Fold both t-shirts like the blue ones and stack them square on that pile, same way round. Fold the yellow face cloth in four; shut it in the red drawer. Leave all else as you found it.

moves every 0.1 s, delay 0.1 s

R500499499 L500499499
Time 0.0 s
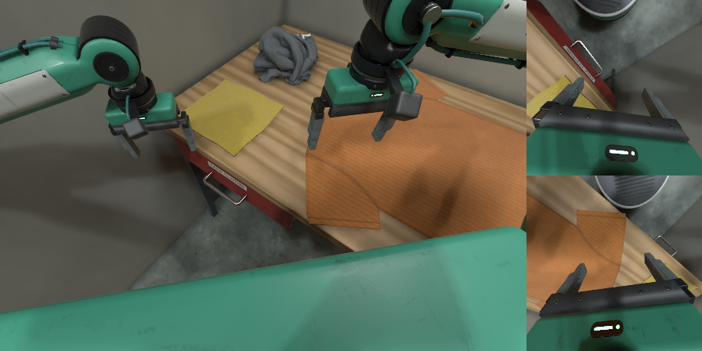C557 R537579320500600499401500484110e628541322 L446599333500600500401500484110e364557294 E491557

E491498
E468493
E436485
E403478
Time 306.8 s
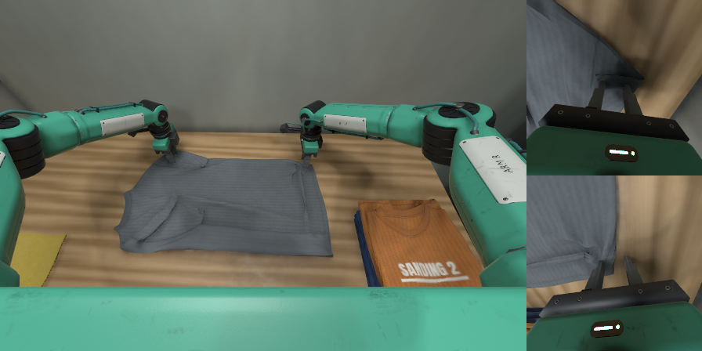C555 R541676390500600490500510600038e592578330 L412675398500600500500500600034e386576319 E500554

R500502498 L501500499
R501502499 L501500499
R501502499 L501501498500500501503
R501502499500500500496 L501501498500500501497
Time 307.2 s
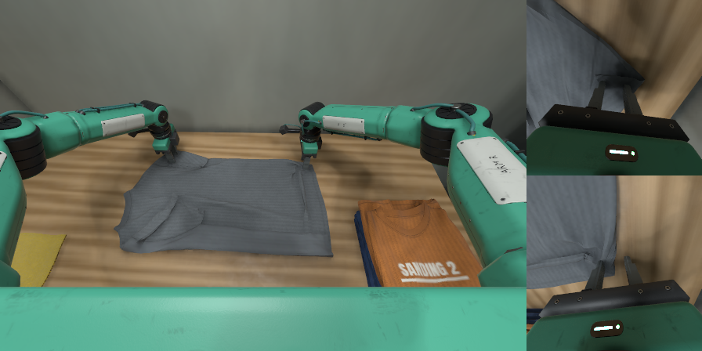C555 R541677390501600490500510600038e592579330 L412675398500600500500500600034e386577319 E500554

R501502498499500500500
R500502497499500500496 L500501499500500500497
R500502496499500500500
R500502495498500500495 L500501499500500500495
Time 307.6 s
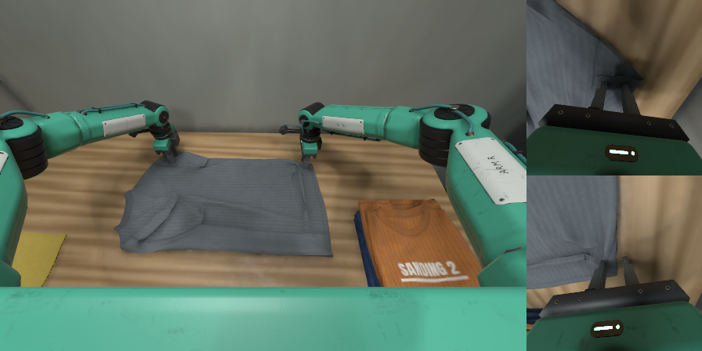C555 R541677390501599490500510599030e591579330 L412676398500600500500500600028e387577319 E500554

R501501494
R501501495498500500495 L500501499500500500496
R501502495497500500500
R500501495497500500496 L501501498500500500495
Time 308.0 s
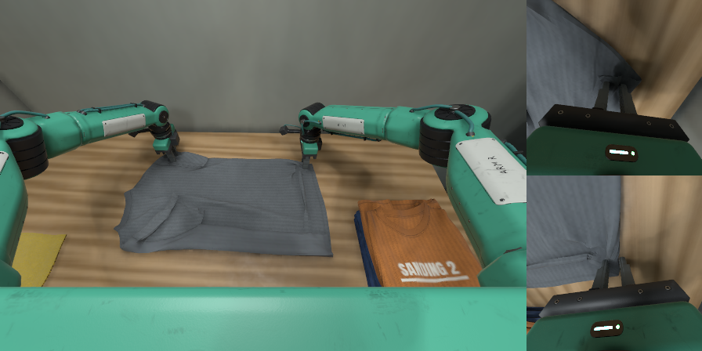C555 R541677389500599487500513599021e591579330 L412676398500600500500500600020e387577319 E500554

R500501494497500500500
R500501495497500500495 L500501498500500500496
R501502495496500500500
R501501496495499500497 L500501499500500500497
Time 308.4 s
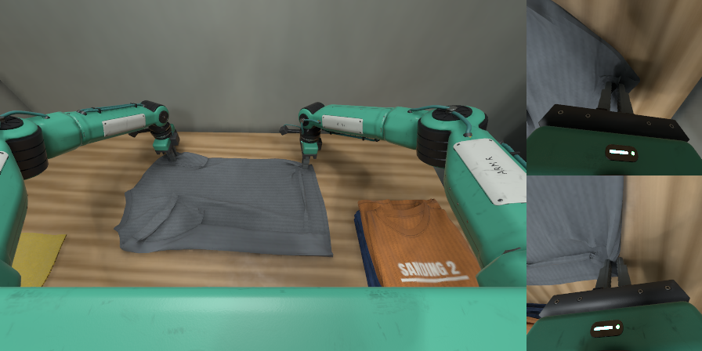C555 R541677388500598482500518598012e590580330 L412676398500600500500500600012e386577319 E500554

R501502495494499500500
R500501495494500500495 L501502498500500500495
hold
L500501498
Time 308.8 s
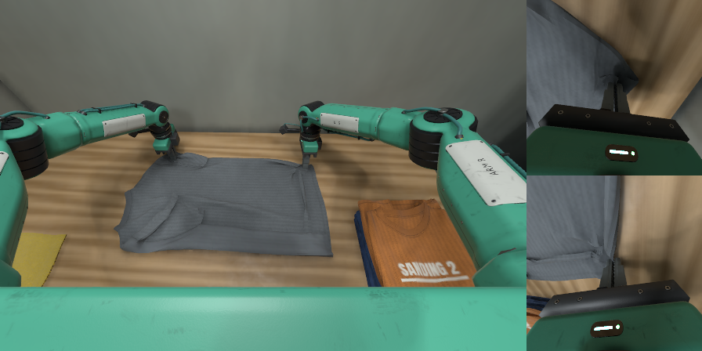C555 R541677387500597475500525597003e587582331 L412676398500600500500500600004e387577319 E500554

R500502498
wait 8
R500501498
hold
L500502498
R500502498
hold
L500501498
hold
L501502498
hold
R500501498
hold
R500502498 L500501498
hold
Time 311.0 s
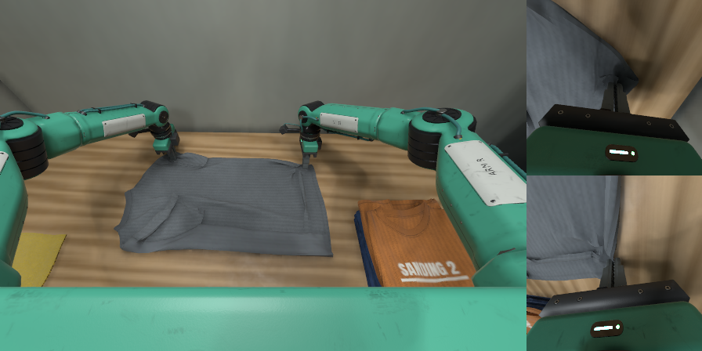C555 R541677387500597475500525597003e587582331 L412676398500600500500500600004e386577319 E500554

hold
hold
R500501498 L501502498
hold
R500502498
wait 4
L500501498
R500501498
hold
R500502498 L501502498
hold
hold
hold
L500501498
hold
R500501498
L501502498
hold
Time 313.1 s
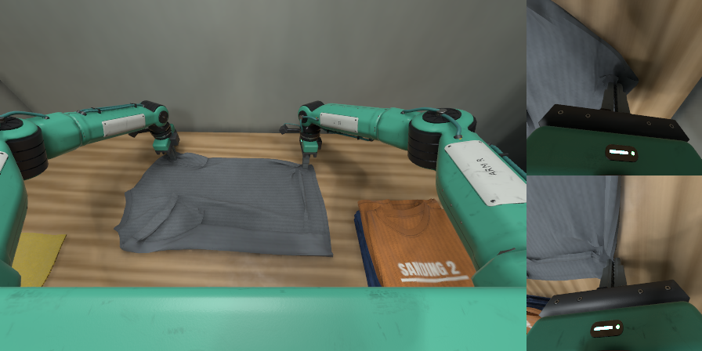C555 R541677387500597475500525597003e587582331 L412676398500600500500500600004e386577319 E500554

R500502498
L500501498
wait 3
L501502498
hold
hold
R500501498 L500500498
R500499498501500500500 L500497498501500500500
R500497498503500500500 L501492498502500500500
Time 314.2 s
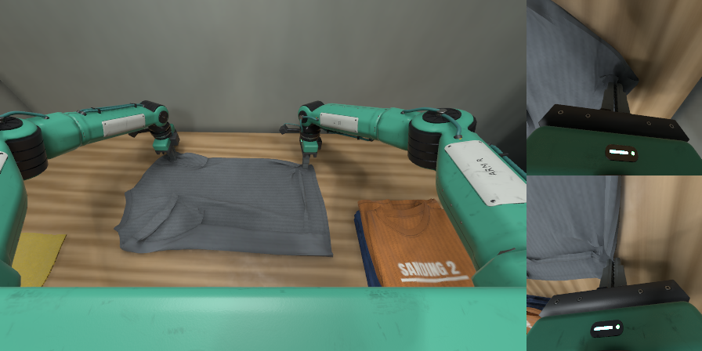C555 R541677386500597476500524597003e587581330 L412675398500600501500499600004e386577318 E500554

R501495497504500500500 L501487497503500500500
R502492497505500500500 L501481495503500500500
R501490496507500500500 L501477492504500500500
R500488494508500500500 L500474489505500500500
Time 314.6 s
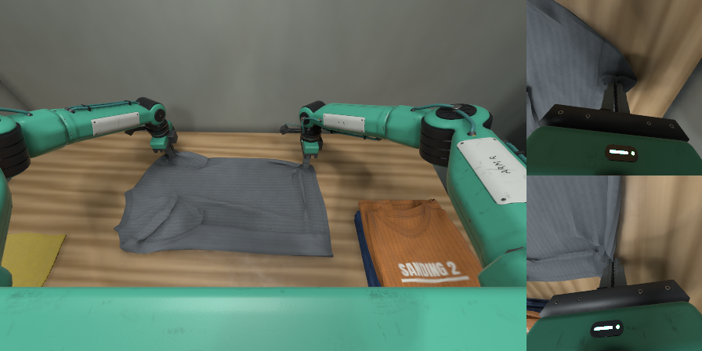C555 R541674385500599483500517599003e593577330 L412668396500600506500494600004e380571315 E500554

R500488493508500500500 L501473485506500500500e479481486
R501488491509500500500 L502474481506500500500e480481486
R501489489509500500500 L502475477505500500500
R501490488508500500500 L502478474505500499500
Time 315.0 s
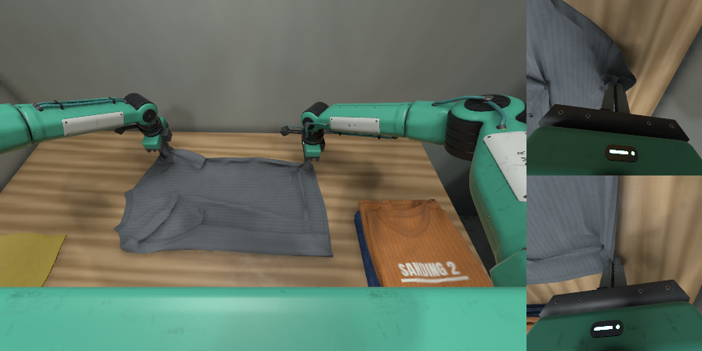C555 R541670382501600497500503600003e602571328 L413657388499599515500485599004e369563308 E500554

R501490487508500500500 L502481472505500499500
R501491486509500501500 L502483471506500500500
R500492485509500501500 L502485468506500500500
R501494484509500500500e506498498 L503489466505500500500e483493478
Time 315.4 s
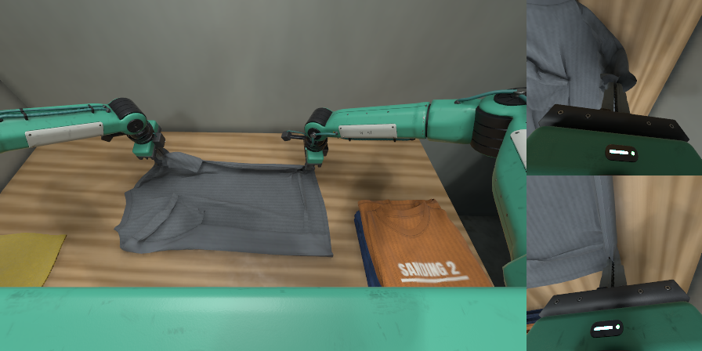C555 R541666376500600510500490600003e609567325 L413650375500597524500476597004e359559297 E500554

R501495484509500500500e509494496 L503492466505500500500
R501497483509500500500e510496495 L502496466506500500500
R501498484509500500500 L502499466506500500500
R501500484508500500500 L503503467505500499500
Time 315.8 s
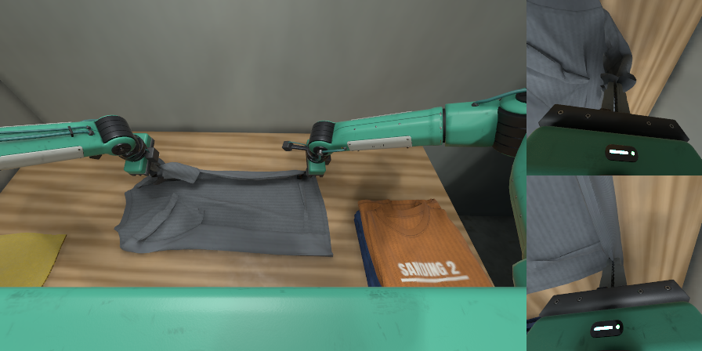C555 R541664369500597524500476597003e614565323 L414648361500595532500468595004e352558286 E500554

R502502485508500500500 L503507468505500499500
R501503486509500500500 L502510469506500500500
R500504486509500500500 L502513471506500500500
R501505487509500500500 L502516474506500500500
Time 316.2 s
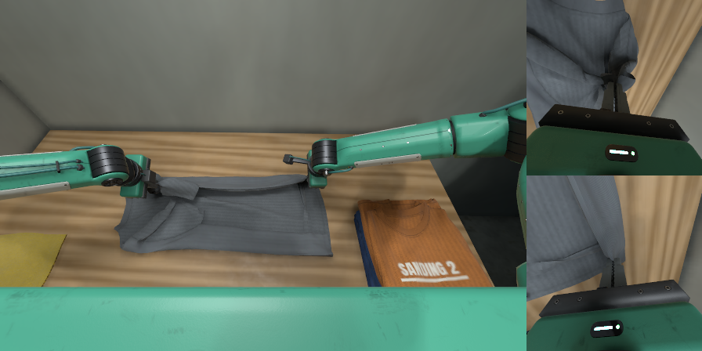C555 R542666364500594535500465594003e617566321 L415652349500592539500461592004e348561279 E500554

R501506489509500500500 L502518477506500500500
R501508491508500500500 L503520480506500500500e499509496
R501508492508500500500 L502522483506500500500
R501508493508500500500 L502522488505500500500
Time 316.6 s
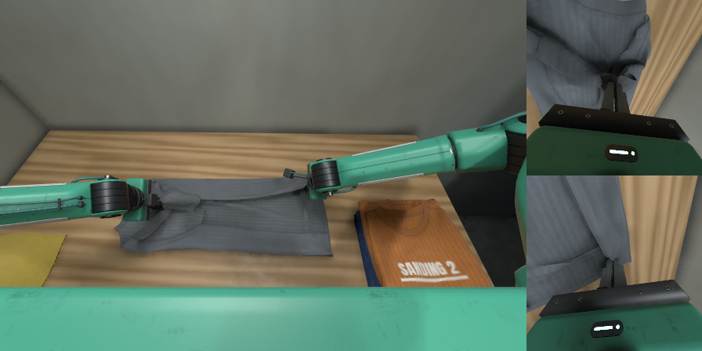C555 R542669360501588548500452588003e619573319 L416662339500587549500451587004e346567274 E500554

R500507495508500500500 L501520491504500499500
R500506498506500500500 L501517495504500499500
R500505498504499500500 L501513497503500500500
R500503499503500501500 L501509498502500500500
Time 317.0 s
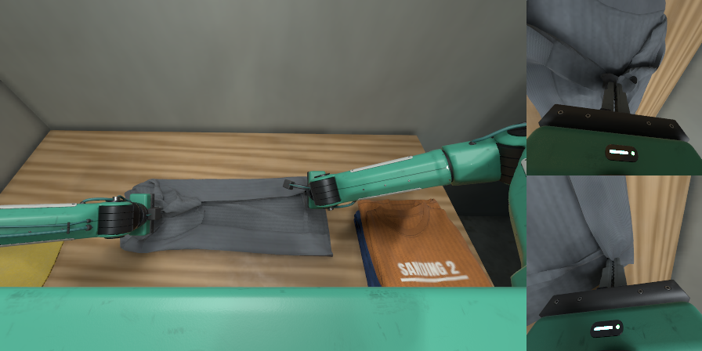C555 R542672359501584555500445584003e620577318 L416670337500585553500447585004e347571273 E500554

R501502499502500501500 L500505499
hold
hold
L501499499
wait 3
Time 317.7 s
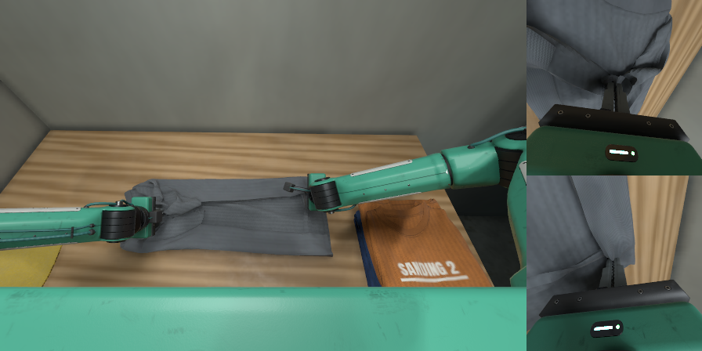C555 R542673359500582557500443582003e620579317 L416672337500584554500446584004e347573274 E500554

L501499499
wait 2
R501500497 L501500499
R501500495499500500500e498498502 L501500499500499501500
R502500491498500499500 L501500499
R502500489496500500500 L500500499499500500500
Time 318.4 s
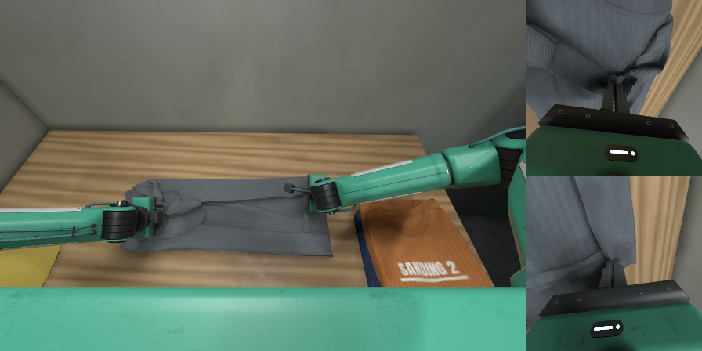C555 R542673357500583556500444583003e620578317 L416672337499584554500446584004e348573274 E500554

R502501491495500500500 L500500499497500500500
R502501494495500500509 L500500498496500501510
R501501496494500500500 L501501498495500501508
R501500498493500500509 L500501498494500500506
